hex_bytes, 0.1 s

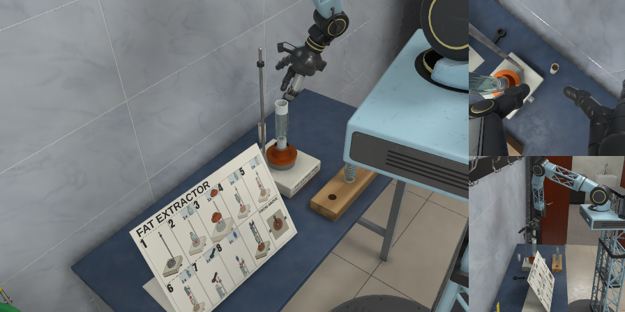R 110 802 1242, -47 88 3, 7 0 100, 59, tips 0 -42 175, 30 124 157, 0 40 178, -30 123 159. Camera 1033, -5 65 76, 100 7 0

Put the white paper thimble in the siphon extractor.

81F82B8E77B07D08879BE800800800800800800800800800800800800
